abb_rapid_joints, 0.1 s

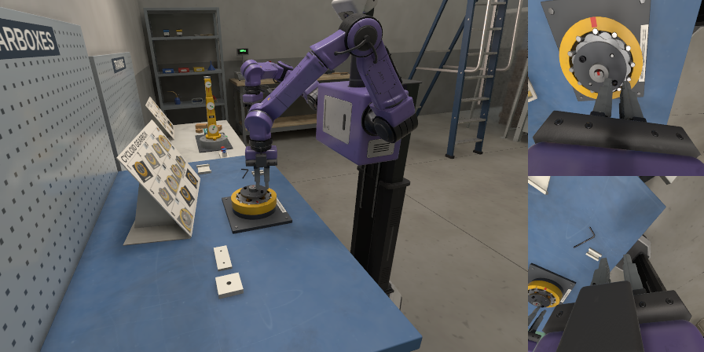R joints 147 69 53 127 77 114 -121, 380 -260 202, 0 0 -100, -71 -71 0, 26. L joints 153 4 16 109 0 -53 110, 473 164 105, 0 0 -100, -96 29 0, 17. Torso joints 717. Base. Camera 702 979 514, -25 -88 -41, -96 29 -3
T_ROB_R: MoveAbsJ [146.7,68.5,53.4,126.6,77.2,114.2,-120.5], vmax, fine, tool0;
T_ROB_R: g_MoveTo 25.7;
T_ROB_L: MoveAbsJ [152.5,3.6,15.6,109.1,-0.3,-53.3,109.7], vmax, fine, tool0;
T_ROB_L: g_MoveTo 17.2;
Set_torso [716.6];
Set_base [0.0,0.0,0.0];

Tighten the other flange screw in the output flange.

T_ROB_R: MoveAbsJ [146.6,68.6,53.4,126.7,77.2,114.1,-120.4], vmax, fine, tool0;
T_ROB_L: MoveAbsJ [154.0,-4.1,11.0,109.1,11.7,-51.8,133.9], vmax, fine, tool0;
Set_torso [717.6];
